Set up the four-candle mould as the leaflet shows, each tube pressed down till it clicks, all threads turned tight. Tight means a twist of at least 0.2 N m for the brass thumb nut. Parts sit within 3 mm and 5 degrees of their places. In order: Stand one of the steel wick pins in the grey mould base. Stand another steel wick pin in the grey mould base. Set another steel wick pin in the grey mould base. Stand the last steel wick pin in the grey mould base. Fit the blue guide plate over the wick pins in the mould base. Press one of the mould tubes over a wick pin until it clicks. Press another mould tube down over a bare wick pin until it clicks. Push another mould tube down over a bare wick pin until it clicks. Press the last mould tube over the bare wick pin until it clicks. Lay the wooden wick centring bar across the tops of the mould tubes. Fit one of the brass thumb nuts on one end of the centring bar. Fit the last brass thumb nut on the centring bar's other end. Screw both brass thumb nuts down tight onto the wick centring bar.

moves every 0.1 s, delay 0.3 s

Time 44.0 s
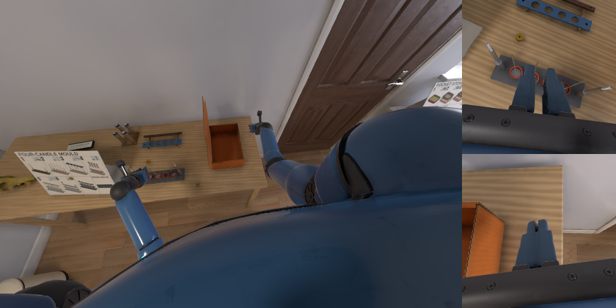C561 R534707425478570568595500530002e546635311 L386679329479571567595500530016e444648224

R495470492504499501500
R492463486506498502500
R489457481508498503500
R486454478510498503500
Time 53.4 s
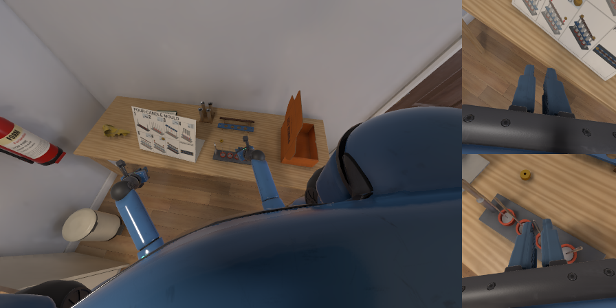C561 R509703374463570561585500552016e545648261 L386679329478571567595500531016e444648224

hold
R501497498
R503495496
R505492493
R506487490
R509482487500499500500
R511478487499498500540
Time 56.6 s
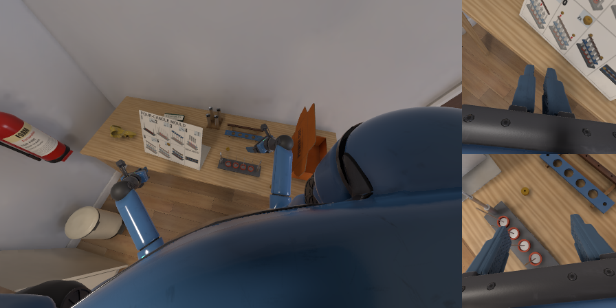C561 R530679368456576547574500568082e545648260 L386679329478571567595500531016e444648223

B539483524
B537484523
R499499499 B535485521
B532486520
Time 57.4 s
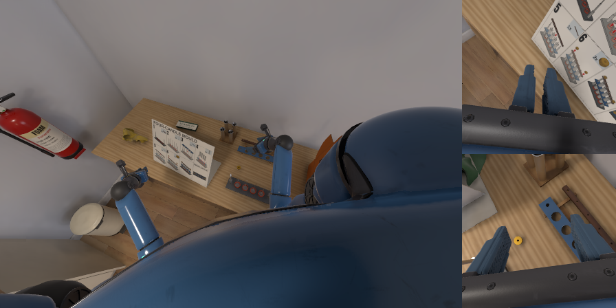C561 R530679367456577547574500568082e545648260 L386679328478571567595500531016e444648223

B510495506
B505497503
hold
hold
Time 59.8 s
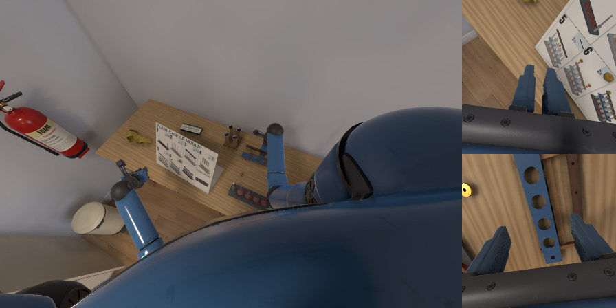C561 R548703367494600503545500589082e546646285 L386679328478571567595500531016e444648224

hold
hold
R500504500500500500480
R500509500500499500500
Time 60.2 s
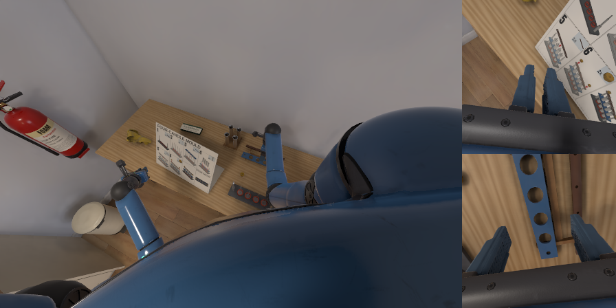C561 R550705367499600500542501591082e546645287 L386679329478571567595500531016e444648224

R500516500
R500522499500499500500
R499525499
R499525499501499500500
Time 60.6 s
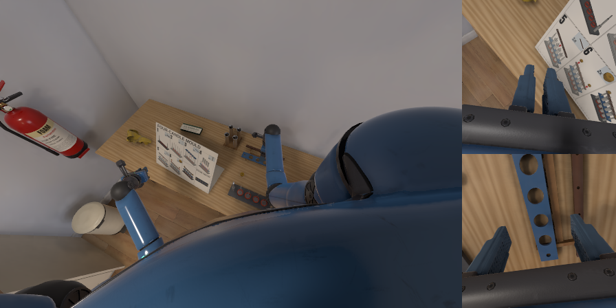C561 R550708367500600500541501591079e546645287 L386679329478571567595500531016e444648224

R500523499
R500520499
R500517500
R500514500
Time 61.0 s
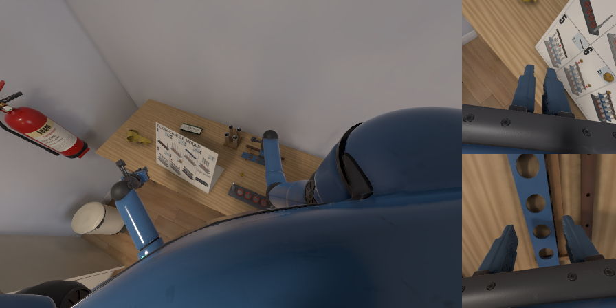C561 R549719366500600500540501592062e546645288 L386679329478571567595500531016e444648224

R500509500
R500505500
R500503500
hold
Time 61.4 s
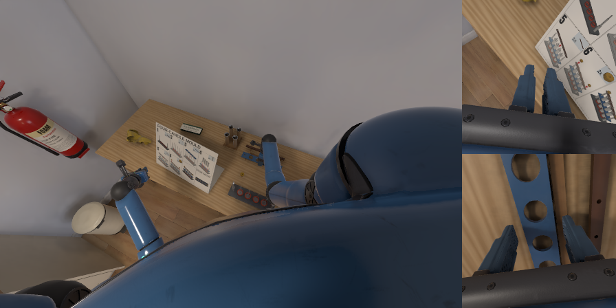C561 R549726366500600500540500592062e546645290 L386679329478571567595500531016e444648224

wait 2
R500499500500499500460
R500499500500499500460
R500500500500500500460
hold
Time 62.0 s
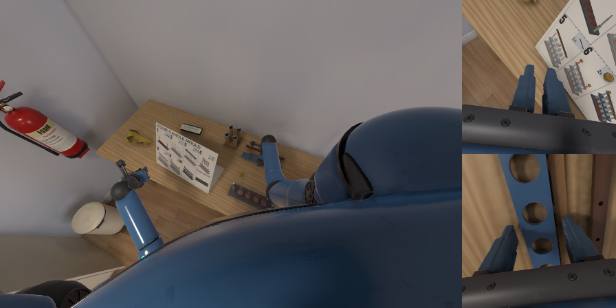C561 R549727366500600500540500592062e546644290 L386679329478571567595500531016e444648224

hold
R500499500500500500460
R500499500500500500490
R500500500500500500490
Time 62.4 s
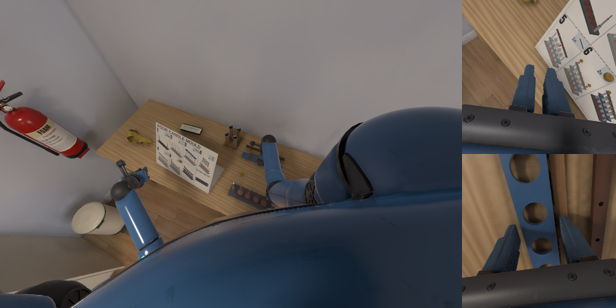C561 R549727366500600500540500592048e546644290 L386679329478571567595500531016e444648224

R500500500500500500490
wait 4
R500496499
R500493499
R500487497
R498481494
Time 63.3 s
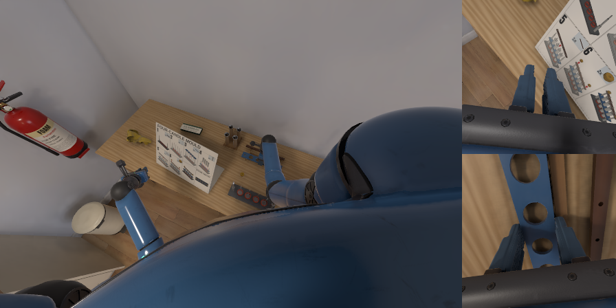C561 R549727366500600500540500592044e546644290 L386679329478571567595500531016e444648224

R496474486500501500500
R494471477
R491469469500501500500
R489469463
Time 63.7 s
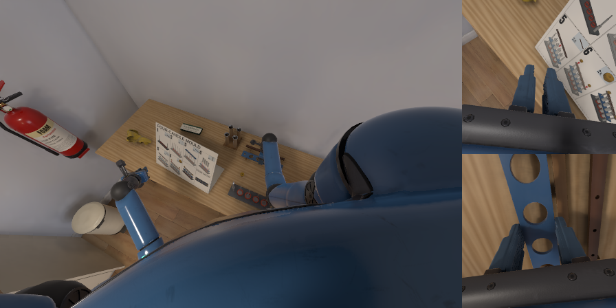C561 R549720364500600500540500592044e546645287 L386679328478571567595500531016e444648224

R489468460500501500500
R489468459
R488468459499500500500
R488469460
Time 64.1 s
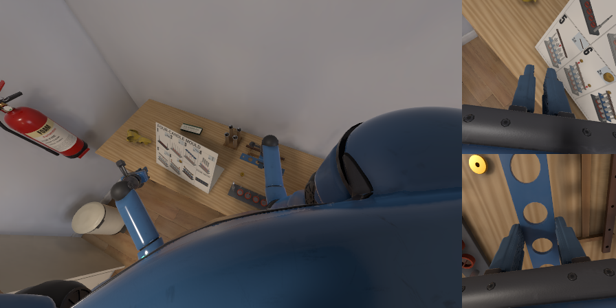C561 R545707350500600501541499591044e545648272 L386679329478571567595500531016e444648224

R490472464
R492477470499499500500
R494483478
R496490486
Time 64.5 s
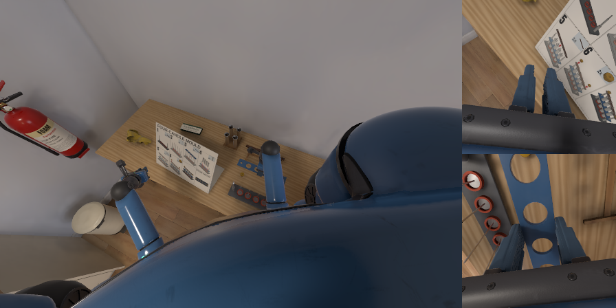C561 R540693332500600501541499591044e545648255 L386679329478571567595500531016e444648224

R498495494
hold
R500500500500499500500
R500500500
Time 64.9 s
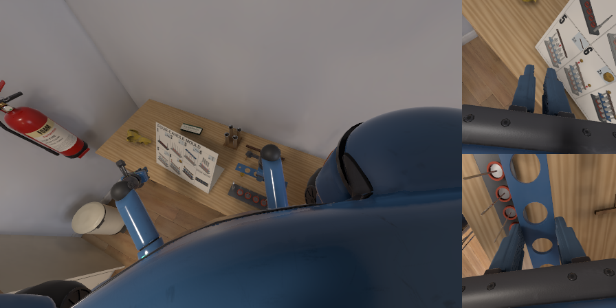C561 R538686324500600500540500591044e547646247 L386679329478571567595500531016e444648224

hold
R500499499
R498499496
R496499492
R493499484
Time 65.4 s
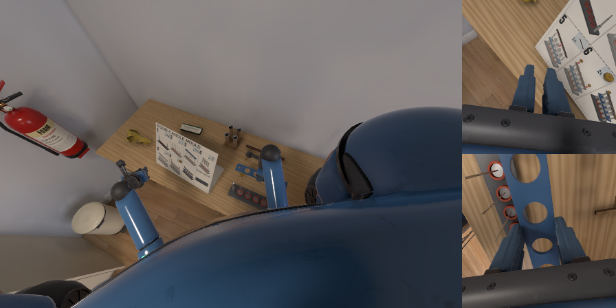C561 R538686324500600500540500592044e547646247 L386679328478571567595500531016e444648224

R490500477
R488500473
R487500473
R489502477
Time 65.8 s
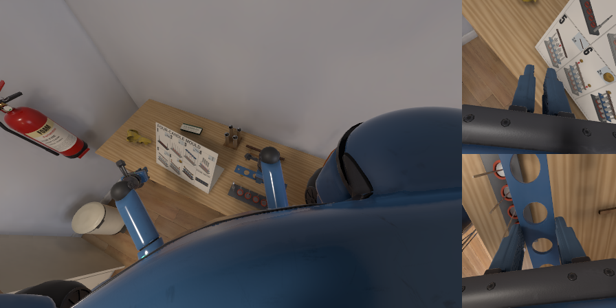C561 R536686320500600500540500592044e548646243 L386679328478571567595500531016e444648224

R492505482
R495509489
R498513496
R499516499
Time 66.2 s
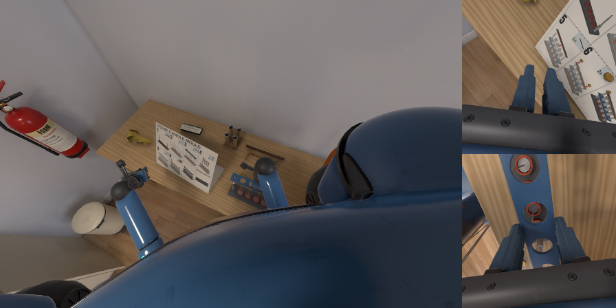C561 R531687309500600500540500592044e555642234 L386679329478571567595500531016e444648225

R500517499
R500513499
R500508500
R500505500
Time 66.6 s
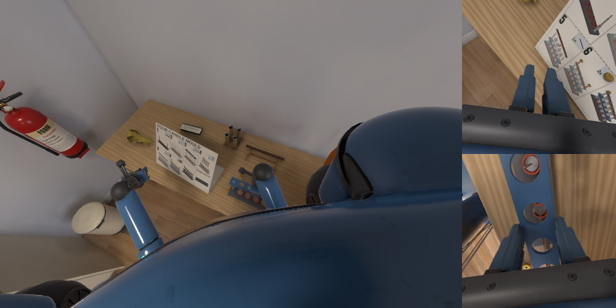C561 R529692306500600500540500592044e557641231 L386679329478571567595500531016e444648224

R500504501
hold
R499500500
R499500499
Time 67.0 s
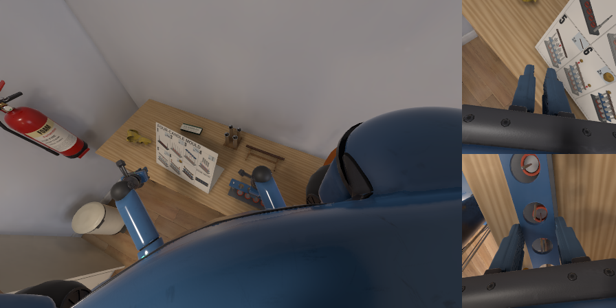C561 R529697306500600500540500592044e557641231 L386679329478571567595500531016e444648224

R500500498
R501501498
R502501499
R502501500
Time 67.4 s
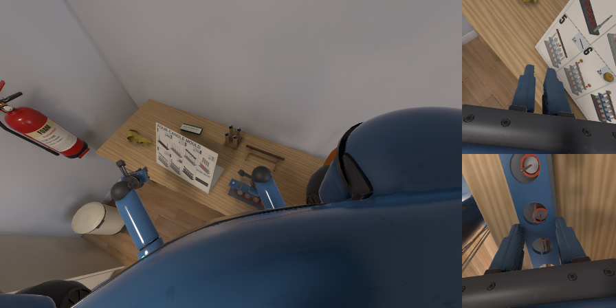C561 R529698306500600500540500592044e557641231 L386679329478571567595500531016e444648224

R501501501
R499500502
hold
R499499501
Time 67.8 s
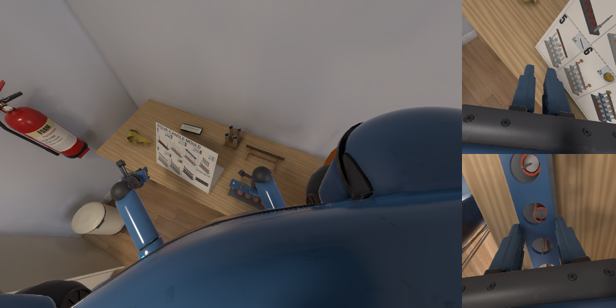C561 R530698305500600500540500592044e557641231 L386679329478571567595500531016e445648224

R499499500
R499500499
R500500499
hold
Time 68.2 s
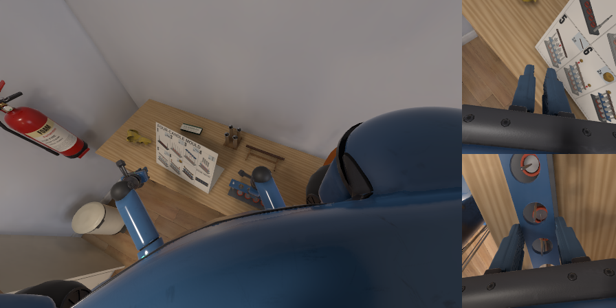C561 R529698306500600500540500592044e557641231 L386679329478571567595500531016e444648224

R501500500
hold
R500501500
R499502500
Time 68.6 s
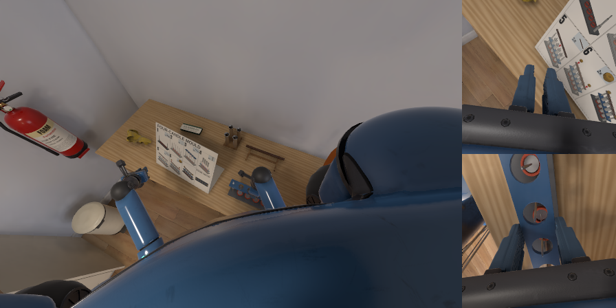C561 R529698305500600500540500592044e557641231 L386679329478571567595500531016e444648224

R500502501
hold
hold
hold
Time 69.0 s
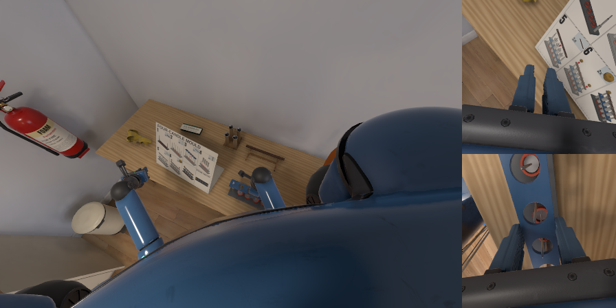C561 R529699305500600500540500592044e557641231 L386679329478571567595500531016e444648224

R500502500
R500506500
R500512500
R500517500
